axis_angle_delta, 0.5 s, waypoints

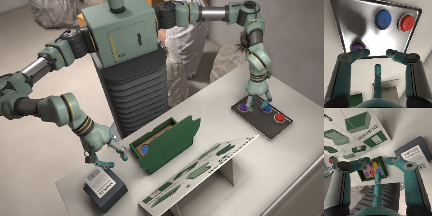R 562 -230 251, 33 33 -88, -64 -60 -47, 42, tips 0 -29 147, 25 15 147, -25 14 147. L 518 420 83, 22 6 -97, 68 71 20, 43, tips 0 29 147, 26 -15 146, -25 -15 147. Base. Camera 960 -227 937, -58 24 -78, 44 89 -5

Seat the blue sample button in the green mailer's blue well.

right position: 0.0 -0.1 0.0; rotation: -0.35 0.10 -0.93 0.7; thumb: 0.0 0.1 0.0; index: 0.0 0.0 0.0; middle: 0.0 -0.1 0.0
left position: 0.8 8.1 -0.3; rotation: 0.20 0.93 -0.32 6.7; thumb: 0.0 0.0 0.0; index: 0.0 0.0 0.0; middle: 0.0 0.0 0.0
base: 0.0 0.0 0.0
